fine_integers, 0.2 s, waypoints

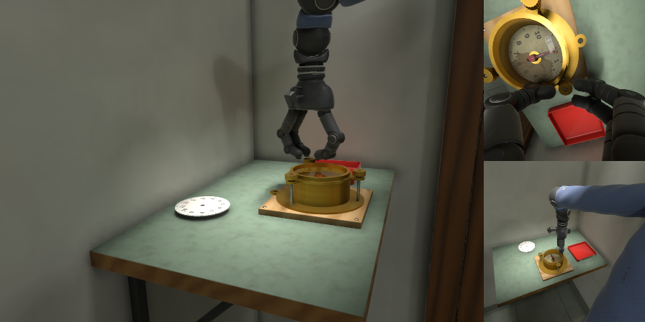R 759 -36 86, 0 0 -100, 92 38 0, 26, tips 0 -25 159, 15 23 160, -15 23 160. Base. Camera 41 374 279, 92 -31 -23, -33 -94 -3
75867,-3569,8636,17410,26126,-37,2634,0,-2540,15854,1517,2343,16018,-1517,2344,16018,0,0,0

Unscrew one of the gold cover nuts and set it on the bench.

75847,-3586,8337,17276,26210,-10,1940,0,-2190,15854,1517,1893,16018,-1517,1894,16018,-38,57,-12
